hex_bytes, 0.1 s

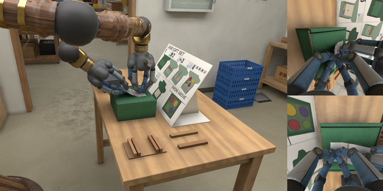R 4 401 936, 3 100 1, -89 2 46, 8, tips 0 -14 179, 14 0 179, 1 14 179, -14 0 179. L -75 389 911, 75 62 24, 21 -56 80, 4, tips 0 12 178, 12 0 178, 0 -12 179, -12 0 179. Base. Camera 505, 2 42 91, 100 -4 0

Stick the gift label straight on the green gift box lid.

800800800800800800F478008008008008008007F4801805800800800800800800800800800FF180081F80B8167FF80F8017E28147EC80080D800800800
